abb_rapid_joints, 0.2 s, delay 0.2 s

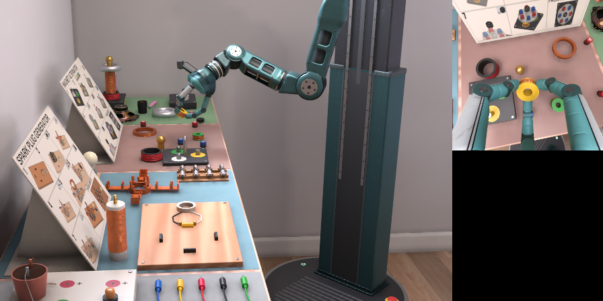R joints 62 6 108 46 -68 100, 385 -373 925, 36 -45 -82, -93 -20 -30, 33, tips 0 -24 152, 22 12 152, -21 12 152. Torso joints 720. Base. Camera 1795 1126 1470, -70 -64 -31, -68 73 1
MoveAbsJ [61.7,5.8,108.3,46.5,-67.8,100.1], vmax, fine, tool0;
g_MoveTo 32.7;
Set_thumb [0.0,-24.5,152.0];
Set_index [21.6,12.5,151.6];
Set_middle [-21.2,12.2,151.7];
Set_torso [720.3];
Set_base [0.0,0.0,0.0];

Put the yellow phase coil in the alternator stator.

MoveAbsJ [59.0,6.0,111.2,43.7,-74.6,106.1], vmax, fine, tool0;
g_MoveTo 17.8;
Set_thumb [0.0,-12.6,147.1];
Set_index [7.2,4.0,144.6];
Set_middle [-7.4,4.3,145.6];
Set_base [-0.2,0.0,0.0];
